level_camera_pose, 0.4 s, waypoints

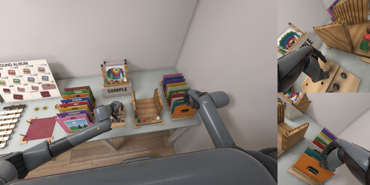R 308 608 351, 0 100 0, -14 0 99, 13, tips 17 32 124, 25 62 125, 6 62 125, -13 40 67. L -138 721 337, 1 100 1, -32 1 -95, 17, tips 16 -23 123, 26 -69 125, 6 -44 75, -13 -40 66. Base. Head -8 55. Camera 776, 0 82 57, 100 0 0
R577652338500600500486500599013t500500500i500500500m500500500r500500500 L465680334501600501468501405017t500500500i500500500m500500500r500500500 B500500500 E500500

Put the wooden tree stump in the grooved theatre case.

Rt501500499 L466683334502600501468502405018r500500499
